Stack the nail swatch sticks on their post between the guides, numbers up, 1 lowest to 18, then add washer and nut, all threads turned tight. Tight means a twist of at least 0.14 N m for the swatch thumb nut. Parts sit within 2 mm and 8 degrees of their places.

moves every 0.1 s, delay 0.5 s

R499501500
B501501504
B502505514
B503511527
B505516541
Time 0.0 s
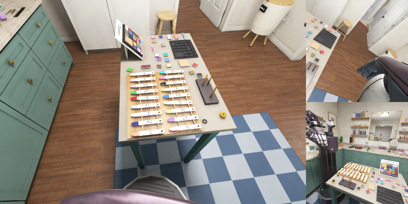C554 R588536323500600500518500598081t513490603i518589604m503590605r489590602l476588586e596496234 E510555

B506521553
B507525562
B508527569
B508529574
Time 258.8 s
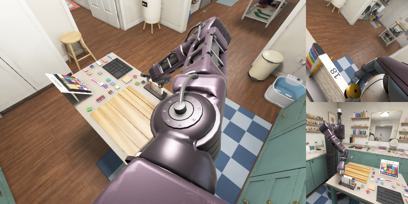C555 R511650385500600500544500590026t512520605i520558605m505558605r492533554l482532548e539555344 E436556

R500501499501502500500t500501500i500495500m500496500
R500501499500503500500i501500500m500495500
R500501499500508500500t501513496i499494498m500496498r500500499
R500501499500517500500t503526491i498489496m500491496r500500498l500501498
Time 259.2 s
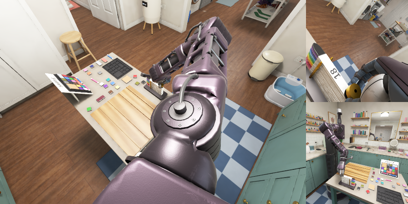C555 R511649385500600499544500590025t512520605i520558605m505558605r492533556l482532550e540555344 E436556

R499501499500525500500t504528489i498487495m500491495r500500497l501500498
R500500500500528500500t505526490i498488496l501500498
R500500500500529500500t507528489i498487496m499489495r500500498l501500498
R501500499500529500500t510530487i497486495m499486494r500500498l500500498
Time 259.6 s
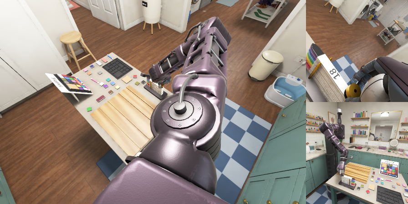C555 R511649385500600500546500589021t512521605i520555606m505555605r492533556l482532550e539555344 E436556

R501500499500528500500t513531486m498485493r500500498l500500498e483503505
R501500499500528499500t515531486r500500498l500500498
R500500499500523499500t517531486i498486495r500500498
R500500499500513500500
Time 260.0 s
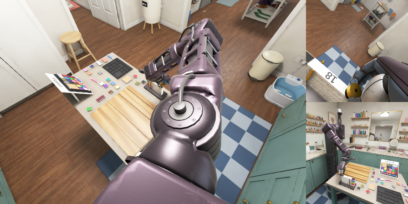C555 R511650385500600500571500571016t508524604i520553605m506554605r492533553l483533548e534557346 E436556

R500500499t520530486i497485494m501488494r499501498l500501499
hold
Rt521529486i495484493l500501499
Rt516525490i496486494m500490495
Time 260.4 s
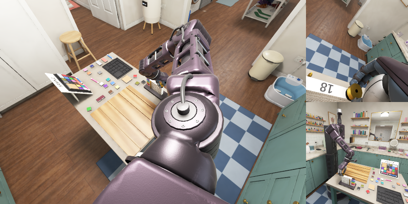C555 R511649385500600500593500537014t503526603i520552605m504554604r492533551l483533545e527558348 E436556

R500499500t507510498i498495498m500496498
Rt500499500i500501500m500501500l500500501
R500499500500495500500t500497500i500503500m500503500
R500498500500490500500t501496500i500505500m500504500
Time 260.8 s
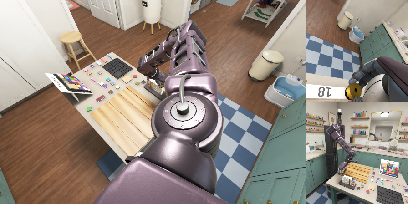C555 R511649385500600500596500527012t503527603i522552605m504552604r491534548l482534543e525559348 E436556

R500493499501488502500t506484501i500515500m500516501r500499502l500500501
R501487499502489505500t510482501i499514500m501518500r500499505
R501480499504488507500t509488501i498510500m501510500l501498503
R502474498504485509500t505497500i498503500m501501500l501498503
R502471498504483509500r500500502
R502471498505484509500t501502500
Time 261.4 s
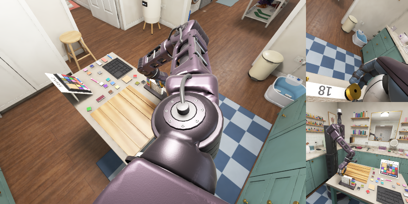C555 R511648385500600500594500535021t502523603i523556605m504557604r491534548l482534544e526559348 E436556

R501475499504486508500r500500501l500500501
R501481499503489507500r500501501l500500501
R500490499502493504500l500500501
R500497499l500500501
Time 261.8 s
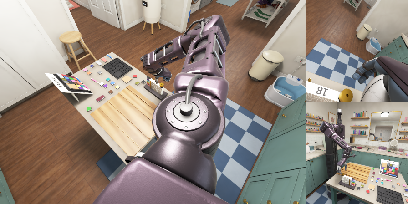C555 R511639385489599504585507553047t512509604i521568605m505569605r492533553l482532547e539554345 E436556

Rr500500501
hold
Rl500501501
hold
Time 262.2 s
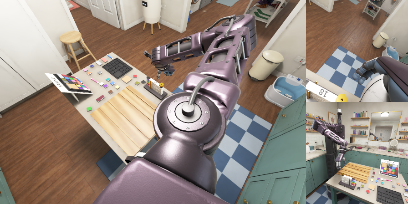C555 R512629385478597506573512568045t512511604i520568605m505568605r492533555l482532548e553550338 E436556

hold
R499500498
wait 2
R500500499
hold
